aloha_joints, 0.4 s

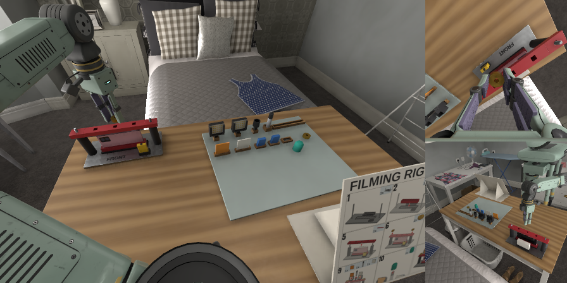R joints -66 115 84 83 66 98 -162, 734 195 191, 0 -1 -100, 61 79 -1, 27. Torso joints 600. Base. Head -12 46. Camera 235 -16 531, 68 -14 -72, -20 -98 0
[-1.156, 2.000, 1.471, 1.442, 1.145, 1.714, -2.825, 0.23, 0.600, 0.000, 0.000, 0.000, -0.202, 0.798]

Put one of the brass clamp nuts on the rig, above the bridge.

[-1.148, 2.001, 1.545, 1.271, 1.166, 1.719, -2.919, 0.15, 0.600, 0.000, 0.000, 0.000, -0.203, 0.798]
